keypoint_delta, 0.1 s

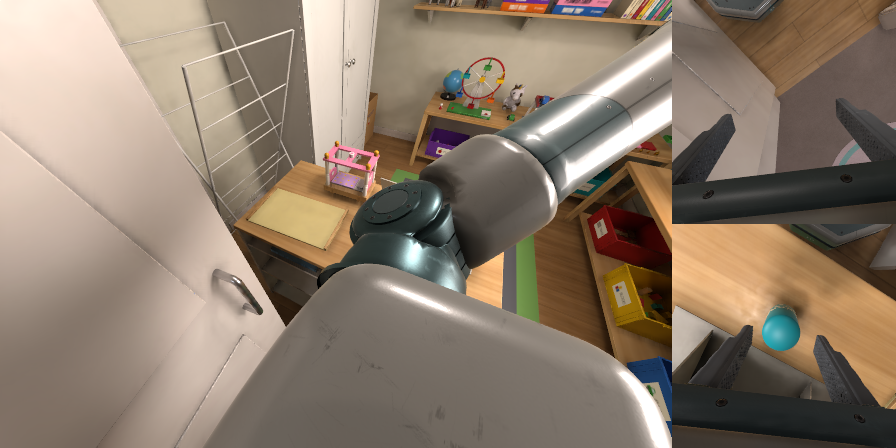R 287 612 401, 0 100 0, -99 0 11, 78. L -325 330 -566, 0 100 0, 57 0 -82, 128. Base. Head -65 50. Camera 1507, 0 77 64, 100 0 0

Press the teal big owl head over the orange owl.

R488467475499500500499500500 L500500499500501500500501500 B500500500 E500500
